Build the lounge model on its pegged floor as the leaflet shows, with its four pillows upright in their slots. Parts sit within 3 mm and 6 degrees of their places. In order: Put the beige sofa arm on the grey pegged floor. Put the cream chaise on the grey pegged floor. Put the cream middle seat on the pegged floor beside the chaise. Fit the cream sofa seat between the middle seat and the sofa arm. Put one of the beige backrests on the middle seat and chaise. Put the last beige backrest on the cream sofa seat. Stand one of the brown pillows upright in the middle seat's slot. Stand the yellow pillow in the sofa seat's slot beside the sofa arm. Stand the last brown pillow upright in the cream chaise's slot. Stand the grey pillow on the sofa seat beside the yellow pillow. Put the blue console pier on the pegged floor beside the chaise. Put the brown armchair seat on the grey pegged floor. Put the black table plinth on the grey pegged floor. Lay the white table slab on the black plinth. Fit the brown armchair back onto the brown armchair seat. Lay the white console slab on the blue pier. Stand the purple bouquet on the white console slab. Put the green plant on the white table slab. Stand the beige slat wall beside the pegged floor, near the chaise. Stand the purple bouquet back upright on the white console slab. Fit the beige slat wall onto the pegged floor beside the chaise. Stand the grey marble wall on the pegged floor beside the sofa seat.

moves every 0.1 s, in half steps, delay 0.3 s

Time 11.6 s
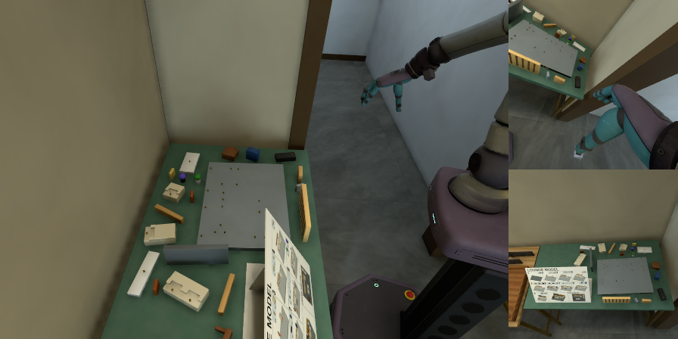C542 R622644492500600500405500531096t515488623i521606624m504606625r487607622l472604602e661540418

hold
R502500499
Ri501500500r500489501l500498501
Ri502500500m501500500r500458494l502476507
Ri502500500m502500500r502437467l506446496
Rm502500500r503450448l507439468
Rr502478457l505462455
Rl501489465
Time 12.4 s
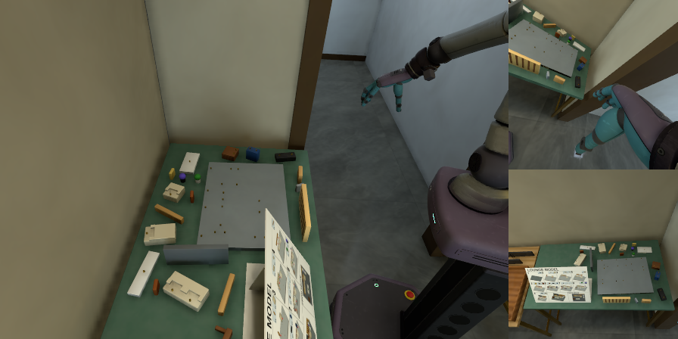C542 R622644492500600500405500531096t515488623i523605624m505606625r487576620l473588608e661540418

Rl500500486
Rr500500498l501500496
Rr500500498l501500498 B503502499
Rr500500498 B510505497
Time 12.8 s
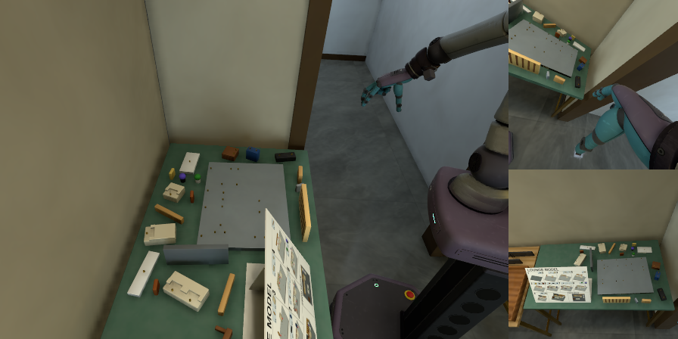C542 R622644492500600500405500531096t515488623i523606624m506606625r490540570l478538564e661540418

Rr500500498 B520511493
Rl500501499 B530516490
R492500497 B539521487
Rr500501499 B546524484
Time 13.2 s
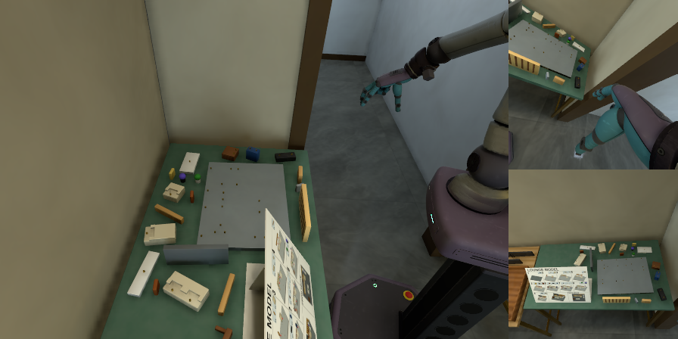C542 R620644492500600500405500532096t515488623i523606624m506606625r490539568l479538561e659540418

Rl500501499 B551527482
B555529481
B557530481
B557529481
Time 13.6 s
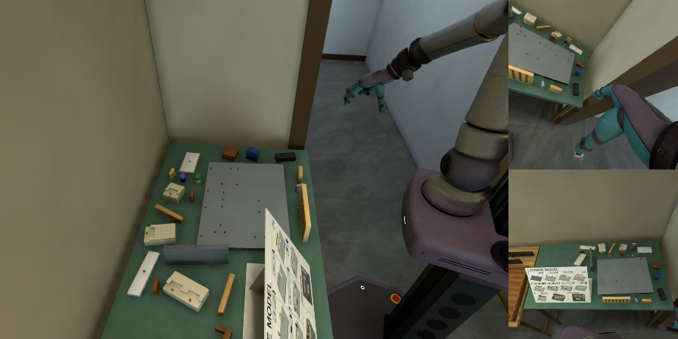C542 R604644491500600500407500536096t515488623i523606624m506606625r490540567l479539560e642540415

B556528481
B552527482
B547525484
B540521486
